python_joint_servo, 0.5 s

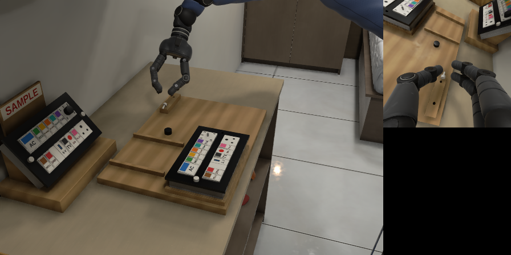R joints 110 53 -109 89 -48 39 134, 889 -254 111, 13 69 -71, 97 6 23, 18, tips 0 -21 177, 15 19 178, -15 20 178. Torso joints 466. Base. Camera 587 876 697, 16 -83 -54, -98 -18 -1
arm.servo_j([1.926, 0.918, -1.908, 1.553, -0.831, 0.681, 2.336])
arm.gripper.move(0.018)
arm.move_thumb(0.000, -0.021, 0.177)
arm.move_index(0.015, 0.019, 0.178)
arm.move_middle(-0.015, 0.020, 0.178)
torso.move(0.466)
base.move(0.000, 0.000, 0.000)

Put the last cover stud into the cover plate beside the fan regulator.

arm.servo_j([1.881, 0.956, -1.900, 1.563, -0.719, 0.710, 2.271])
arm.move_thumb(0.000, -0.022, 0.176)
